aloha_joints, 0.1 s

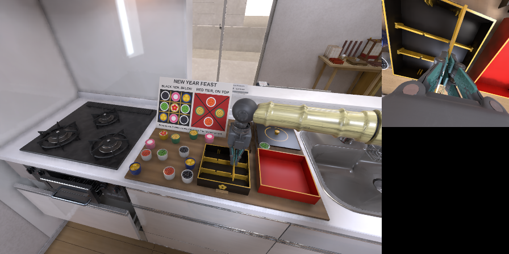R joints 98 43 80 115 97 84 77, 643 -111 104, -6 1 -100, -10 -100 0, 3. Torso joints 641. Base. Camera 136 10 653, 78 10 -61, 13 -99 0
[1.708, 0.756, 1.396, 2.014, 1.688, 1.470, 1.338, 0.03, 0.641, 0.000, 0.000, 0.000]

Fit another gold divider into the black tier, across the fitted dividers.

[1.703, 0.753, 1.392, 2.005, 1.691, 1.469, 1.331, 0.00, 0.641, 0.000, 0.000, 0.000]
